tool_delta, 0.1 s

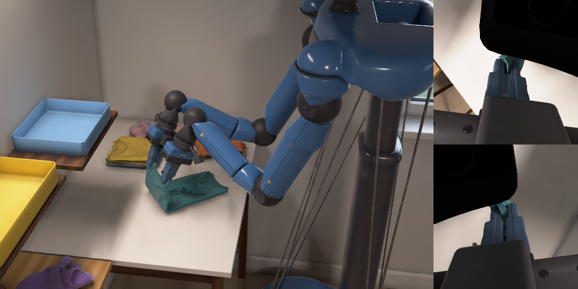R -213 1102 1732, -37 90 -23, -78 -44 -44, 7. L -159 1103 1635, -42 89 -14, 78 44 44, 5. Base. Camera 1232, 0 51 86, 100 0 0

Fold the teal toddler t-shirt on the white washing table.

R501476487501500500501 L501524487500500500502 B500500500
